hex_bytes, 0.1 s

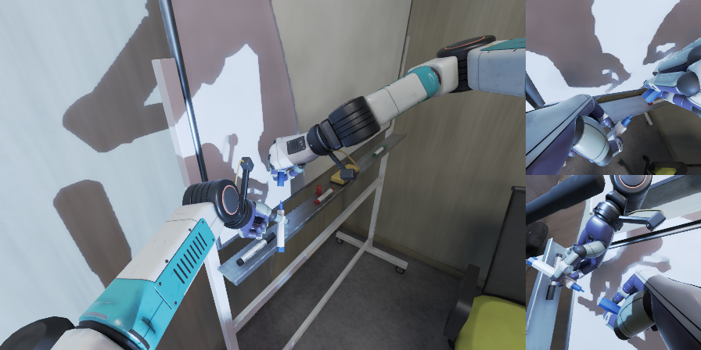R 23 284 524, -16 81 57, -99 -13 -9, 0, tips 17 39 121, 16 59 121, 7 33 70, -8 29 64, -17 31 56. L 16 361 451, 84 51 18, 47 -52 -71, 0, tips 16 -38 121, 16 -63 122, 7 -32 70, -8 -29 64, -17 -31 57. Camera 1419, -3 47 88, 100 7 0

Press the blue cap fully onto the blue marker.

8367FB80D7F4805804FE78008008008008008008008008008008008008008008007FF802800801800800FFF800800800800800800800800800800800800800800800
